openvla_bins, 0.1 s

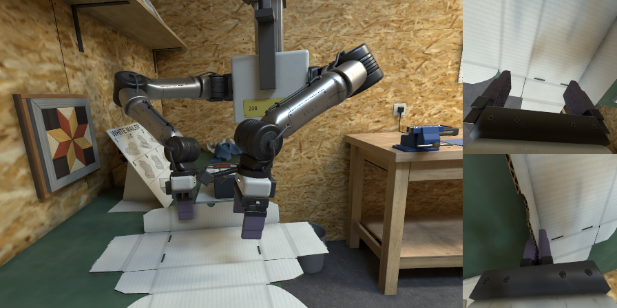R -120 162 669, 7 100 -3, 3 -3 -100, 3. L 32 138 531, -12 96 24, -14 -25 96, 94. Base. Camera 343, -6 -97 -22

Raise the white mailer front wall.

124 128 128 127 114 125 0 141 130 120 135 109 132 255 128 128 128
